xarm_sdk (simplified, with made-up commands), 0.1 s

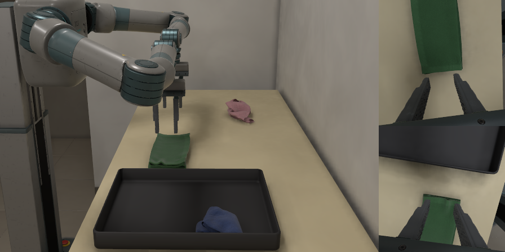R 432 -161 152, 1 0 -100, -100 -1 -1, 50. L 433 134 151, 0 0 -100, -100 -1 0, 50. Base. Camera 555 -1579 653, -3 94 -33, 100 3 -1
right.set_servo_cartesian([432.0, -161.2, 152.3, -179.7, -0.2, -89.2])
right.set_gripper_position(333)
left.set_servo_cartesian([433.2, 134.1, 151.4, -179.8, 0.2, -89.3])
left.set_gripper_position(334)
base.move(0.0, 0.0, 0.0)

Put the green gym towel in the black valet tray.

right.set_servo_cartesian([431.2, -157.0, 138.5, -179.4, 0.8, -78.2])
left.set_servo_cartesian([432.0, 133.7, 137.6, -179.8, -0.9, -77.8])
base.move(0.1, -0.1, 0.0)
